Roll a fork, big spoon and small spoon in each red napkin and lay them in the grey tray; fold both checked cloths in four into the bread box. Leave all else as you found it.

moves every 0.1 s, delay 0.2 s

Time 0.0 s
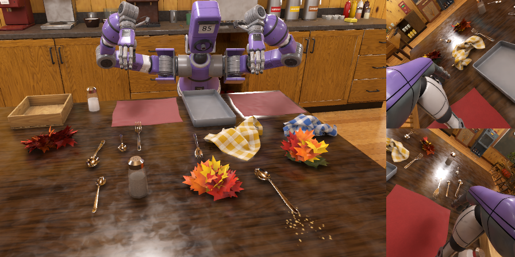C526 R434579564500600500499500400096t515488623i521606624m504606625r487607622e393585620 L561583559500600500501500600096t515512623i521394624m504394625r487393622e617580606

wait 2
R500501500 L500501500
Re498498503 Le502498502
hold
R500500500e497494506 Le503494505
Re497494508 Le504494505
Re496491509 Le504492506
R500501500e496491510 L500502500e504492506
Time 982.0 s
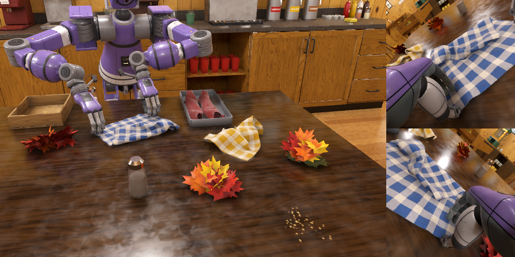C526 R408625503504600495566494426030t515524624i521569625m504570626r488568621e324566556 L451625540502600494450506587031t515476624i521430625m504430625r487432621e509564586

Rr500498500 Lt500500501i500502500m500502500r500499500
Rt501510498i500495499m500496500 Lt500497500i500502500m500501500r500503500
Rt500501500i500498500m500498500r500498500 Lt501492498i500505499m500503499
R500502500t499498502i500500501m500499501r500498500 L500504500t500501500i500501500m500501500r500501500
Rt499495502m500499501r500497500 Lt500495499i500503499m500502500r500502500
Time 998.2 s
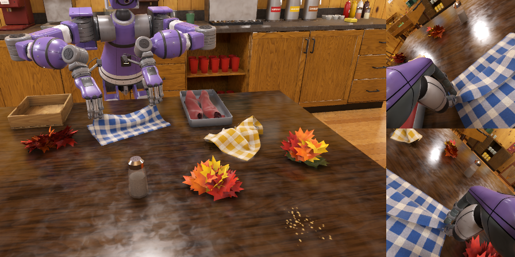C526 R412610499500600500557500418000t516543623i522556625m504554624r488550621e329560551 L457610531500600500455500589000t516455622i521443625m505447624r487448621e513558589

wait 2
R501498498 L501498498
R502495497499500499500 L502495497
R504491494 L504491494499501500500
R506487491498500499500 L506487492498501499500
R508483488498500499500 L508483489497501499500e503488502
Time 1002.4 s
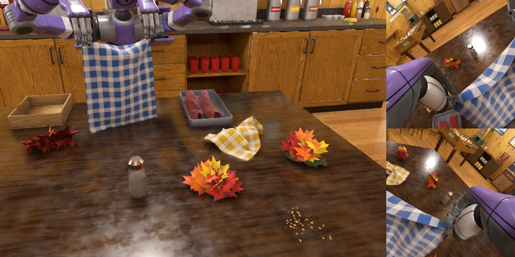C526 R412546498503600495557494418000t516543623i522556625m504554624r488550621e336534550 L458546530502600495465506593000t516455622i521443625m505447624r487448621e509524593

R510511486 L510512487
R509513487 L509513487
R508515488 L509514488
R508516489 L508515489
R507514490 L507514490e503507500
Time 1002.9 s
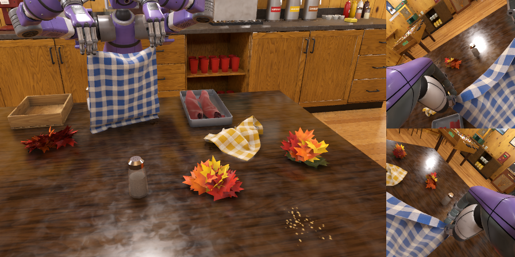C526 R417552490503600495557494418000t516543623i522556625m504554624r488550621e342536547 L463552522502600495465506593000t516455622i521443625m505447624r487448621e510529592

R506512492e504502499 L505512492e503504501
R504508494 L504509494
R502504496 L503506496
R501503498
hold
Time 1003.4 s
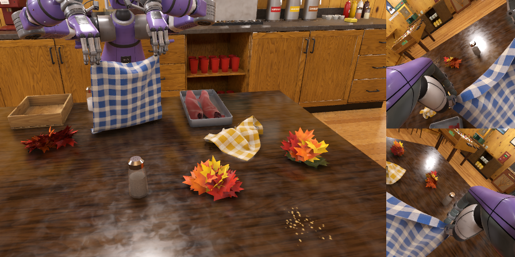C526 R420558486503600495557494418000t516543623i522556625m504554624r488550621e345538545 L466558518502600495465506593000t516455622i521443625m505447624r487448621e512532592

hold
hold
hold
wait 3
R501501499 L501501498
R502503497 L502504496499500500500
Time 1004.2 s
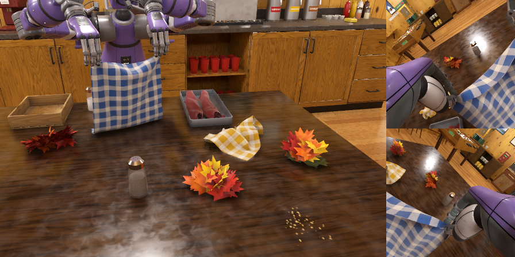C526 R420559486503600495557494418000t516543623i522556625m504554624r488550621e345539545 L466559518502600494465506593000t516455622i521443625m505447624r487448621e512533592

R504507494499501499500 L505508493499499499500
R506510492498501499500 L507510491498498499500
R508513490498501499500 L508512488498497499500
R509515489498501499500 L510514486498497499500
R509515488498501498500 L511515485497497499500
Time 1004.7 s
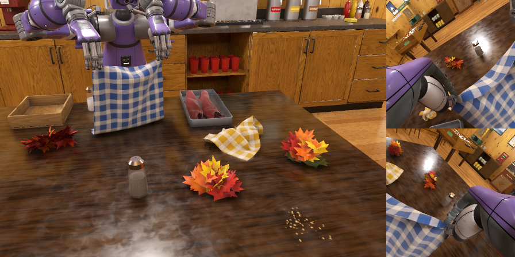C526 R422561483504600494556492417000t516543623i522556625m504554624r488550621e346540545 L468561515503600493463508593000t516455622i521443625m505447624r487448621e512534591

R508515487497501498500 L510515486497498499500
R509515487497501498500 L510515486497498499500
R510515487 L510515486497499499500
R510515486498501499500 L511515485497499499500
R510515485497500498500 L511515485497499499500e500505499
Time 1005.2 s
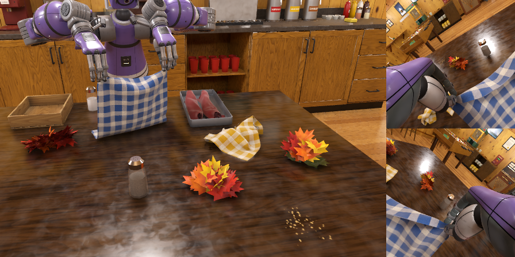C526 R427569477507599489554487417000t516543623i522556625m504554624r488550621e350544543 L473569507505599489459512591000t516455622i521443625m505447624r487448621e512539590

R510515486497500498500 L510515486497500499500e500505499
R510514486497500498500 L510514486497500498500
R510515487497500498500 L510515487497500499500
R508515488 L508515488498500499500
R505516492498500499500 L506516492498500499500
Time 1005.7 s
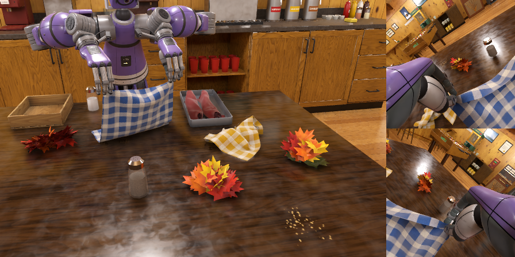C526 R432577469509599486553483417000t516543623i522556625m504554624r488550621e356549541 L479577499508598484459518589000t516455622i521443625m505447624r487448621e512543589

R503516496 L502516496
R499516501 L499516502
R496514505e492502500 L497514506501500500500
R494513509501501501500e490502501 L494513509502500501500
R492511511502500501500e489502501 L492512510502500501500
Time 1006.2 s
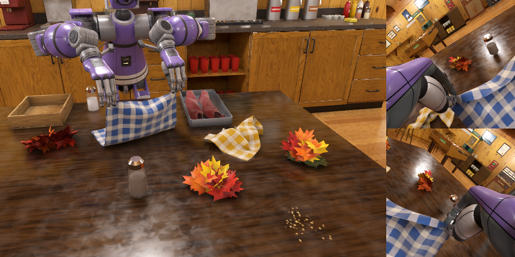C526 R434586466511598483553480418000t516543623i522556625m504554624r488550621e358553541 L481586496509598481459520589000t516455622i521443625m505447624r487448621e512548588

R492511512503500501500e490503501 L491510511502500501500
R491510512503500502500 L491510512503500501500
R491510513503500502500 L491510513503500502500
R491511512503500502500 L491511513503500502500
R491512512503500502500 L492511512503500501500
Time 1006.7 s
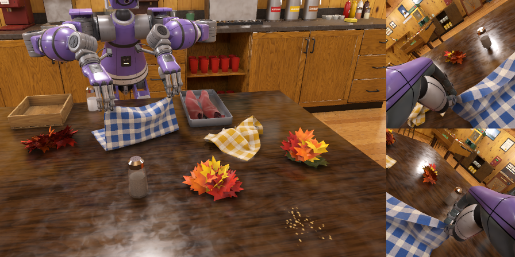C526 R431591471509599486553484417000t516543623i522556625m504554624r488550621e352555542 L477591501507599485459517590000t516455622i521443625m505447624r487448621e513551589

R491511512503500502500 L492511511504500501500e501501501
R492510512503500502500 L492511512504500502500e501500501
R492511512503500502500 L492511512503500502500
R492512511503500502500 L492512512503500501500
R492512511503500502500 L492512511503500501500
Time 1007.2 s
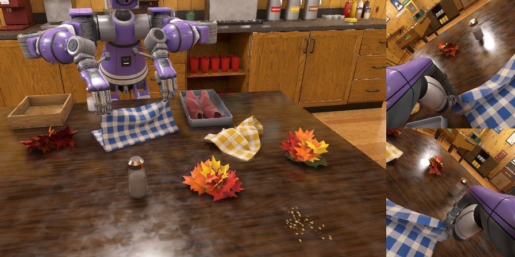C526 R425598479505600491554490416000t516543623i522556625m504554624r488550621e347556543 L472598509504600491458510590000t516455622i521443625m505447624r487448621e514552590

R492511511503500501500 L492511510503500501500
R493511511503500501500 L493511510503500501500
R493512510502500501500 L492511510502500501500
R493512509502500502500 L493512510502500501500
R493512509502500502500 L493512509502500501500
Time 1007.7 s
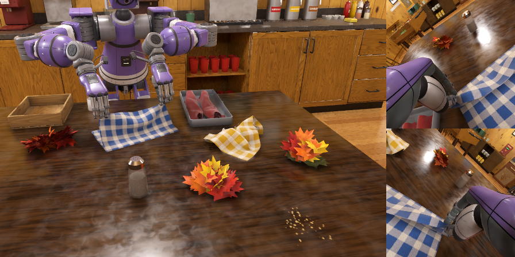C526 R421604485503600496554496416000t516543623i522556625m504554624r488550621e342559545 L468604515502600496458504591000t516455622i521443625m505447624r487448621e514555590

R494511509502500501500 L494511509502500501500
R494510508 L494510508502500501500
R495509507501500501500 L495509507
R496506505501500501500 L496507505
R498504503 L498504503501500500500
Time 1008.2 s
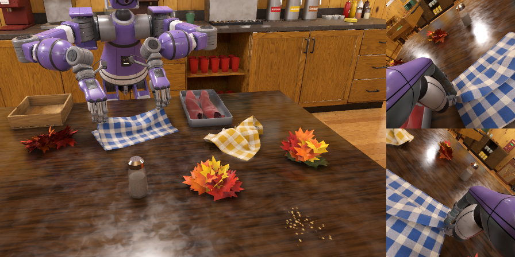C526 R418610489501600499554499416000t516543623i522556625m504554624r488550621e339561547 L465610520500600499458501591000t516455622i521443625m505447624r487448621e514558590

hold
L500500500
L500500500
hold
hold
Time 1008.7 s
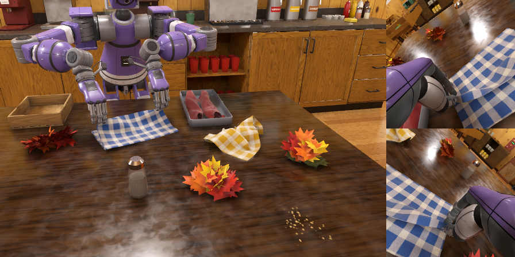C526 R417611491500600500554500416000t516543623i522556625m504554624r488550621e338561547 L464611521500600500458500591000t516455622i521443625m505447624r487448621e514559590

R500501501501500500500 L500501501
R499502503 L499502502501500501500
R497503504502500501500 L498503503502500501500e499499499
R495504505502500502500 L497504505502499501500e499498499
R494506506503500502500 L495506506503499502500
R494507508503500502500 L495507507504499502500
R494507508503500502500 L495507507504499502500
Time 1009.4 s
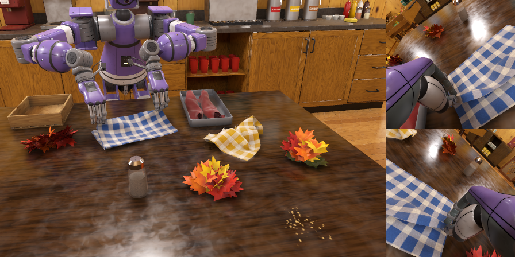C526 R416613493498600503554503416000t516544623i522556625m504554624r488550621e337562548 L463613523499600503457497590000t516455622i521443625m505447624r487448621e514559590

R493507508503500502500 L495507507503498502500
R494507507503500502500e497497501 L496507507503499501500
R495507506502500502500 L496507506502499501500
R496507505501500501500 L497507505
R496508505 L497508504
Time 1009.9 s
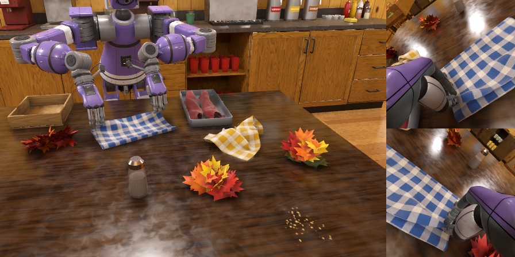C526 R412616497495600508554510416000t516544623i522556625m504554624r488550621e335562548 L460616526496600509456490589000t516455622i521443625m505447624r487448621e513561590

R496507505 L497507504
R496506504 L497506504
R497504503 L498504503
R499503502 L499503501
hold
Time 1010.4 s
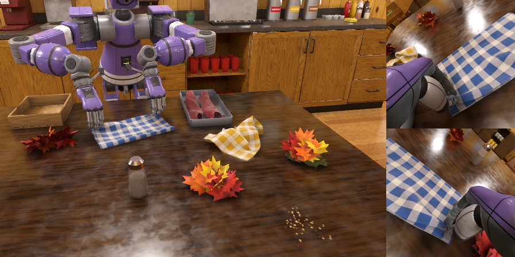C526 R410620499494599509553510416000t516544623i522556625m504554624r488550621e333563550 L459620529495599509455490589000t516455622i521443625m505447624r487448621e513563590

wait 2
Rt501513495i499490496m500497499r500501500 Lt501489496i500510497m500501500r500499500
Rt500502498i499497498m500503500r500507501 Lt500500499i500503499m500496501r500494501
Rt500489501i499506500m500509501r500513501 Lt499512502i500495500m499490501r500492500
Rt499485502i500509500m500511501r500511500 Lt498516502i500492500m499489501r500488500
Rt500484502i500510500m500509501r500508499 Lt499516503i500491501
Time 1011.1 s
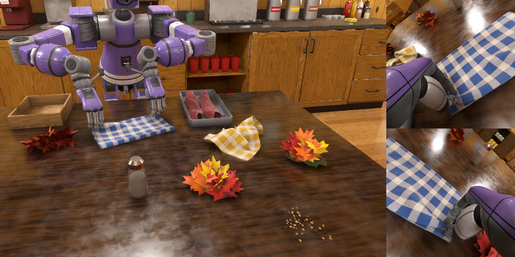C526 R410620500494599509553510416000t516543622i521556625m504554624r488552622e333563550 L459620529495599509455490589000t517455622i521443625m505446624r487447622e513564590

Rt500492501i500505500m500504500r500505499 Lt500508502r500494500
Rr500503500 Lt500503500
hold
Rt500501500 L500500501
R500499500
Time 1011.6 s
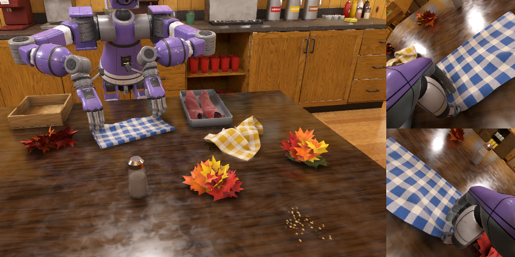C526 R410620500494599509553510416023t515528624i521566625m504565625r488566621e333563550 L459620529495599509455490589023t515472625i521435625m504435625r487434622e513564590

hold
L500499500
hold
hold
R499498500 L500499500
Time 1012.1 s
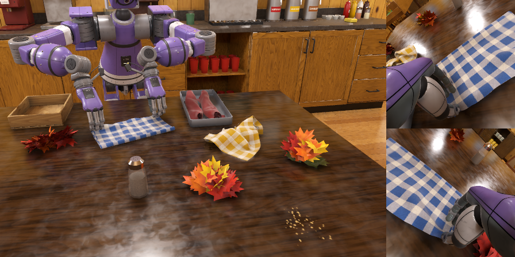C526 R410620500494599509553510416022t515528624i521566625m504565625r488566622e333563550 L459620529495599509455490589023t515472624i521434626m504435625r487434622e513564590

R500496501 L499497501500501500500
R501493502499501499500 L499492501499502499500
R501489502498503499500 L499488502498502499500
R501483503498504499500t500495500i500504500m500504500r500504500 L499484502498503499500t500504500i500496500m500495500r500495500
R502480504498504499500 L499481502498503499500e503487501
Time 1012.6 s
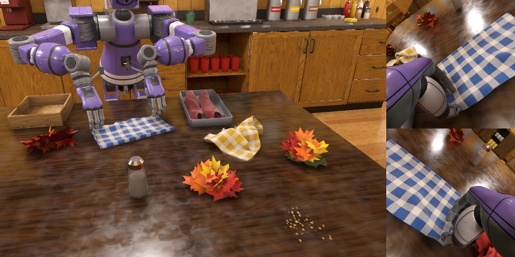C526 R410619500495600508553510416022t515528624i521566625m504565625r488566622e332562550 L458619529496600509457490590023t515472624i521434626m504435625r487434622e513563590

R503478504497504498500 L498477502497504499500
R502477504497505498500 L498477503496504498500r500499500
R502478504497505498500m500501500 L498478503497504498500
R503481504497504499500 L498481502498504499500
R502485503498503499500 L499485501498503499500
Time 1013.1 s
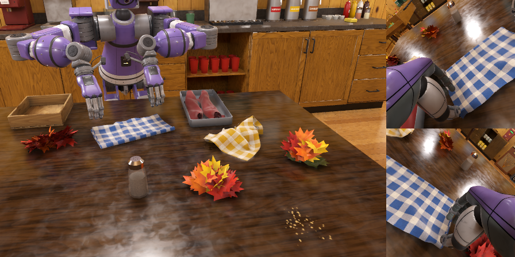C526 R411608502498600504546504411031t515524624i521569625m504569625r488570622e331559551 L458608530498600503462496592031t515476624i521431626m504430625r487429622e515557591

R502490502499502499500 L499490501
R501494501 L500495501499501500500
L500498500
hold
hold
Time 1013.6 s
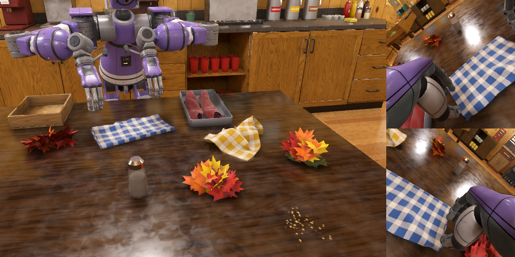C526 R412601503500600500542500409031t515524624i521570625m504570625r488570622e330557550 L457601531500600500466500594031t515476624i521431626m504430625r487429622e515554591

hold
B500501499
B500504496
B500508492
B499512487
B499516483
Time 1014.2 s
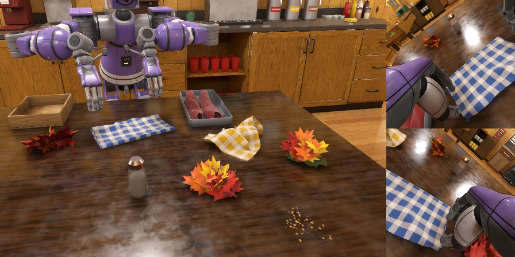C526 R412601503500600501541500409031t515524624i521570625m504570625r488570622e331557551 L457601531500600500467500594031t515476624i521431626m504430625r487429622e516554591

B499520479
R500500500 B500524475
B500528471
B499530469
B499532466
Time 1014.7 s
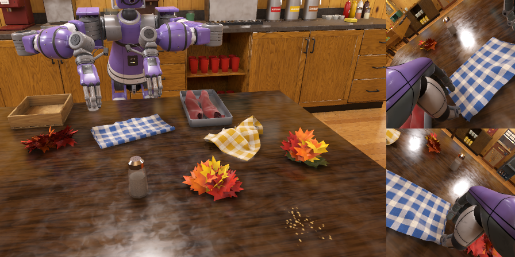C526 R410601507500600501534500406031t515524624i521570625m504570625r488570622e332557559 L457601531500600500474500597031t515476624i521431626m504430625r487429622e520554587

B499535463
B500537461
B500538460
B500539459
B499539459
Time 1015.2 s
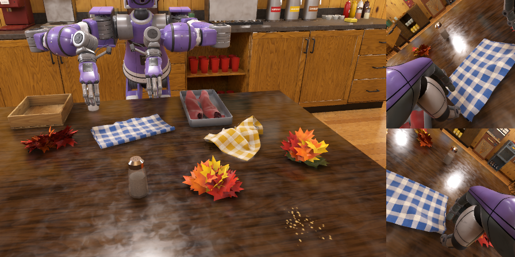C526 R408601513500600500522500402031t515524624i521570625m504570625r488570622e338557575 L458601531500600500487500599031t515476624i521431626m504430625r487429622e527554578

B499540458
B500539458
B500537460
B500536462
B499534464
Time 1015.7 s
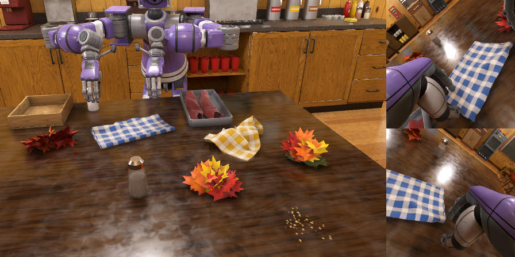C526 R407601520500600500506500400031t515524624i521570625m504570625r488570622e346557592 L459601530500600500502500600031t515476624i521431626m504430625r487429622e534554567

B499532466
B499530468
L500500500 B500527472
B500524475
B499520479
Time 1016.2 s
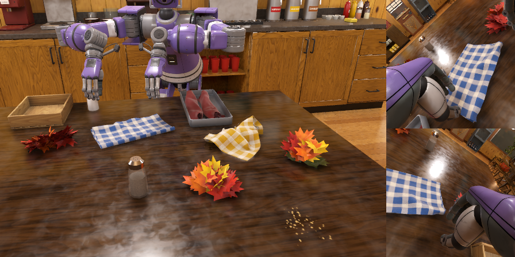C526 R406601527500600500494500400031t515524624i521570625m504570625r488570622e356557606 L459601530500600500515500599031t515476624i521431626m504430625r487429622e539554556

B499516483
B499512487
B500508491
hold
hold
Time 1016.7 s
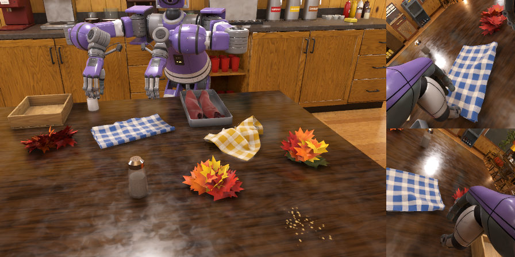C526 R406601530500600500487500401031t515524624i521570625m504570625r488570622e362557613 L459601530500600500522500598031t515476624i521431626m504430625r487429622e541554550

hold
hold
hold
R504500500500501500500 L502500497500502500500
R508501500499502500500 L504501494500504501500
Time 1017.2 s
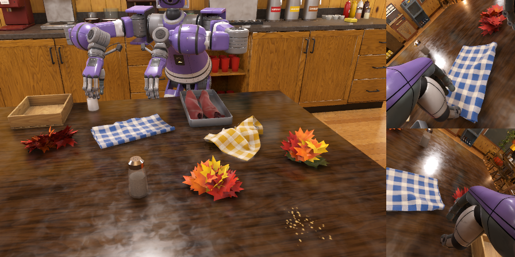C526 R406601530500600500487500401031t515524624i521570625m504570625r488570622e362557614 L459601530500600500522500598031t515476624i521431626m504430625r487429622e541554549

R516501499499504500500 L508501488500506501500
R522502499499506499500 L511502483499509501500
R528502498498508499500 L514503478499512502500
R532503499498508499500 L515503476499514503500
R535503499498509499500 L516502474499515503500
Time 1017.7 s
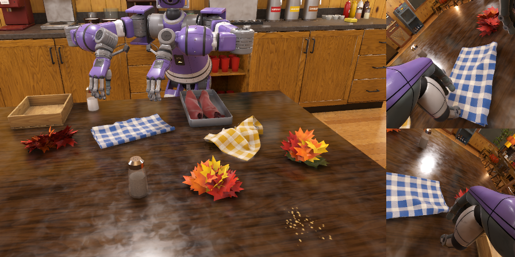C526 R413602529501600499480499402031t515524624i521570625m504570625r488570622e365558610 L463602524499600499533501594031t515476624i521431626m504430625r487430622e546555551

R534503499498509499500e522502474 L516502474499515502500
R533503498498509499500e522501475 L516503475500515502500
R532503498498509499500e525503475 L515504477500515502500
R530504499498509499500e524506478 L512504481499515502500
R529505500499509499500e525505479 L509504485499515502500
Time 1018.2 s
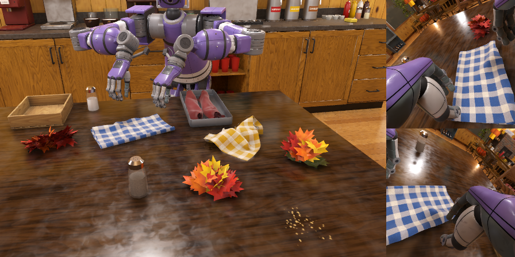C526 R431603528502600495464496407031t515524624i521570625m504570625r488570622e374560597 L471603510495600500557503582031t515476624i521430626m504430625r487430622e558556555

R526506501499510500500e524504481 L506505491500516502500
R523506501499510500500 L504506494501516501500
R523507501499510499500 L502507496501516501500
R522507501499510499500 L501506497500516501500
R521506501499510500500 L501506498500516501500
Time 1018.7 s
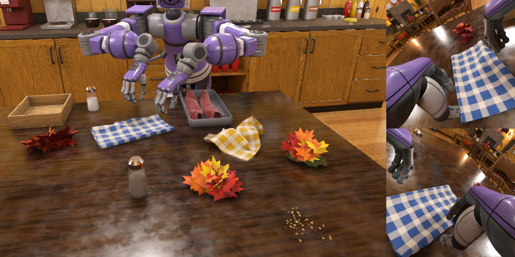C526 R445606528503600492448494415031t515524624i521570625m504570625r488570622e387563587 L474606504492600502578505562031t515476624i521430626m504430625r487430622e561558557

R522506501500510500500 L502507498501517501500
R520506501500509499500e523498489 L501505498501515501500
R517505500499508499500e520491490 L501505498500513501500
R512503500499505500500e514490493 L501503498500509500500
R508502501500503500500e510492495 L501503499500506500500
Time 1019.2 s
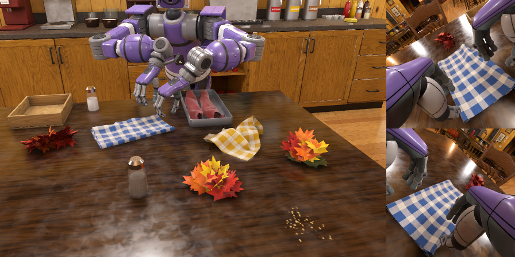C526 R456609529502599490433494426031t515524624i521570625m504570625r488570622e401566580 L475609503491599506592506538031t515476624i521430626m504430625r487430622e558562556

hold
R501500500
R500500500500500500500
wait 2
R501503500 L500503501
R501506500 L499506502
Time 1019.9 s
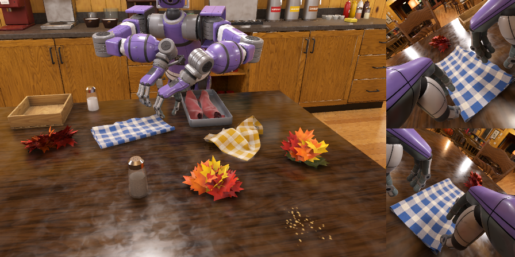C526 R459610529502599490430494429031t515524624i521570625m504570625r488570622e405562577 L475610503491599506595506531031t515476624i521430626m504430625r487430622e557564555

R501512499501499500500 L499512503499501499500e500501500
R502516499501499501500 L498516503
R502518500 L498518503499501500500
R502517500 L499517503
R501515500500499500500 L499515502
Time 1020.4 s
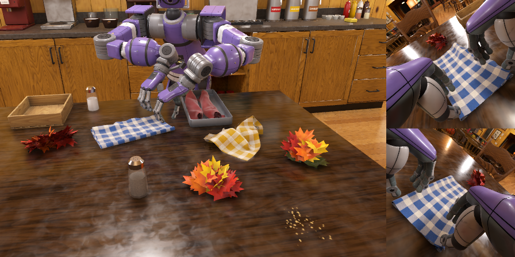C526 R460615528501600491431494428031t515524624i521570625m504570625r488570622e406565578 L474615504492600506595506530031t515476624i521430626m504430625r487430622e557565556

R500512500 L499512501
R499510500 L500511500
R500509500 L500509500
R500506500 L500506500
R500504500 L500503500
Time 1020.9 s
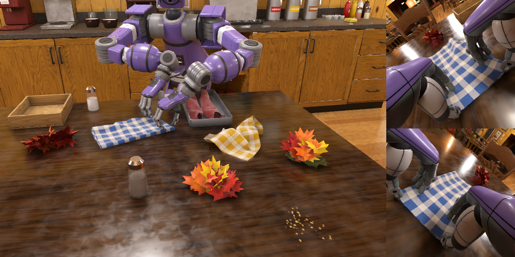C526 R460622528501600491432494427031t515524624i521570625m504570625r488570622e407569578 L474623505492600505595506530031t515476624i521430626m504430625r487430622e556568556

L500502500
L500501500
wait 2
R500500500
R500501500 L500501500
R500503500 L500503500
R500504500e501498499 L500504500
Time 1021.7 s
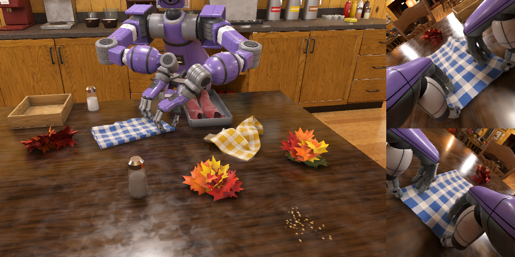C526 R460624528501600491432494427031t515524624i521570625m504570625r488570622e407570578 L474624505492600505595506530031t515476624i521430626m504430625r487430622e556569556

R500503500 L500503500
hold
R500501500 L500502500
Lt500501501m501500500
hold
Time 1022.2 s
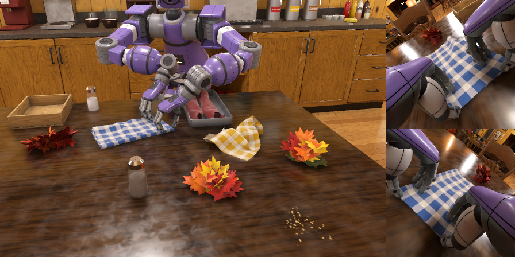C526 R460625528501600491432494427031t515524624i521570625m504570625r488570622e407570578 L474625505492600505595506530031t515476624i521430626m504430625r487430622e556570556

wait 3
R500502500 L500502500m499500500
R500503499 L500503500
Rt499500501 L500504500
R500503500t500502500i500498500m500498500r500499500 Lt500499500i500501500m500502500r500502500
Rt501507499i500497500r500495500 Lt500495499i500503499m500501500r500506500
R500504499t501515496i500492498m500496499r500494500 L500505500t501491498i500505499m500502500
Rt502518495i500491497m500495498 Lt501490498i500505499r500504500
